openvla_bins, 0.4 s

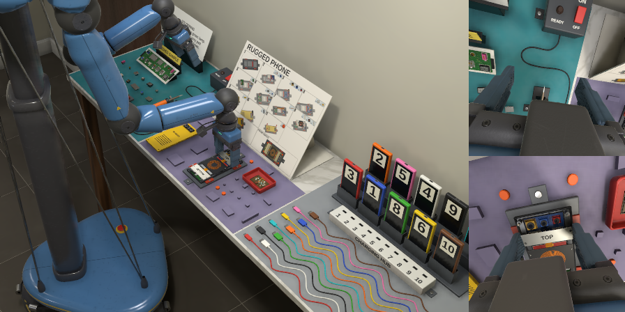R -24 1 2176, 0 77 64, 60 52 -61, 74. L -166 -353 2383, 32 64 70, 60 43 -67, 94. Base. Camera 2235, 0 -76 -65

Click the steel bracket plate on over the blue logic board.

128 129 129 128 128 128 174 128 128 128 128 128 128 255 128 128 128
